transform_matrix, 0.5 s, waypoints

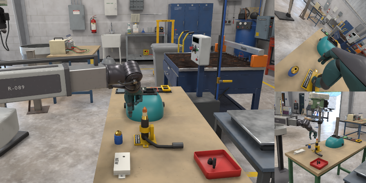R 514 421 153, 1 3 -100, -18 98 3, 51, tips 15 15 122, 23 80 123, 6 81 123, -9 31 77, -18 32 67. Camera 731 -547 553, -18 94 -30, 98 19 -1
matrix: -0.984 -0.176 0.011 0.514 -0.176 0.984 0.029 0.421 -0.016 0.027 -1.000 0.153; gripper: 0.051; thumb: 0.015 0.015 0.122; index: 0.023 0.080 0.123; middle: 0.006 0.081 0.123; ring: -0.009 0.031 0.077; little: -0.018 0.032 0.067

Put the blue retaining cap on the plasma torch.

matrix: -0.984 -0.176 -0.005 0.461 -0.176 0.984 0.000 0.402 0.004 0.001 -1.000 0.079; gripper: 0.052; thumb: 0.015 0.014 0.122; little: -0.018 0.033 0.070
